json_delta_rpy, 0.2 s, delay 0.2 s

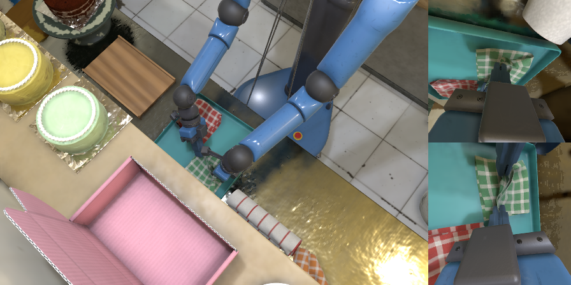R 593 -5 853, 33 53 -78, 87 14 46, 3. L 600 90 858, 18 -29 -94, 98 16 14, 2. Base. Camera 794 347 2078, -20 -26 -94, -69 73 -5

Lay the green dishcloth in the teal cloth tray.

{"right": {"grip": 0.00}, "left": {"grip": 0.17}}
